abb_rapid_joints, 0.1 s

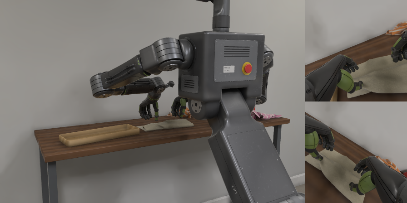R joints 37 39 -54 119 29 -72 60, 455 -87 62, -1 24 -97, 99 13 2, 39, tips 15 20 124, 21 74 125, 4 74 125, -13 70 121, -28 72 109. L joints 63 34 -87 116 24 -79 101, 469 57 61, 9 -22 -97, -98 -18 -5, 38, tips 15 -20 124, 21 -73 125, 4 -73 125, -12 -74 122, -28 -76 109. Torso joints 405. Base. Camera -835 729 376, 88 -45 -16, -46 -89 0
T_ROB_R: MoveAbsJ [37.0,39.0,-54.2,118.6,29.5,-71.8,59.7], vmax, fine, tool0;
T_ROB_R: g_MoveTo 38.7;
T_ROB_R: Set_thumb [15.0,20.2,124.1];
T_ROB_R: Set_index [20.9,73.5,124.9];
T_ROB_R: Set_middle [3.7,74.4,124.7];
T_ROB_R: Set_ring [-12.7,70.1,121.5];
T_ROB_R: Set_little [-27.8,72.0,109.4];
T_ROB_L: MoveAbsJ [63.0,34.4,-87.3,115.9,23.6,-79.3,100.8], vmax, fine, tool0;
T_ROB_L: g_MoveTo 38.3;
T_ROB_L: Set_thumb [14.9,-19.8,124.5];
T_ROB_L: Set_index [21.1,-73.0,125.3];
T_ROB_L: Set_middle [4.0,-73.3,125.1];
T_ROB_L: Set_ring [-12.3,-74.2,121.5];
T_ROB_L: Set_little [-27.7,-76.3,109.3];
Set_torso [405.1];
Set_base [0.0,0.0,0.0];

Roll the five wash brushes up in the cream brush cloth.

T_ROB_R: MoveAbsJ [39.2,36.3,-54.1,113.8,29.0,-73.2,60.0], vmax, fine, tool0;
T_ROB_R: g_MoveTo 36.7;
T_ROB_R: Set_thumb [14.9,21.5,123.9];
T_ROB_R: Set_index [20.9,73.3,125.0];
T_ROB_R: Set_middle [4.7,75.0,124.8];
T_ROB_R: Set_ring [-12.7,72.0,121.5];
T_ROB_R: Set_little [-27.6,73.4,109.4];
T_ROB_L: MoveAbsJ [65.5,34.8,-87.8,111.8,27.7,-73.5,95.5], vmax, fine, tool0;
T_ROB_L: Set_thumb [15.4,-19.7,123.6];
T_ROB_L: Set_index [21.1,-73.3,125.3];
T_ROB_L: Set_middle [4.0,-73.7,125.1];
T_ROB_L: Set_ring [-12.4,-74.1,121.5];
T_ROB_L: Set_little [-27.6,-76.1,109.3];
